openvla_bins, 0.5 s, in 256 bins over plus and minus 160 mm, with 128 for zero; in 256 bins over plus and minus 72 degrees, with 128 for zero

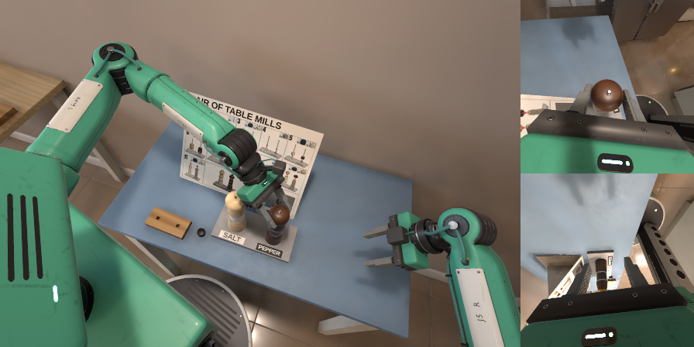R 265 182 639, -53 39 75, -15 83 -54, 60. L 49 106 680, 49 78 38, -65 62 -43, 54. Base. Camera 806, 4 -54 -84

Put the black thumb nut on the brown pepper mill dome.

128 128 128 128 128 128 138 118 119 129 128 128 128 162 128 128 128
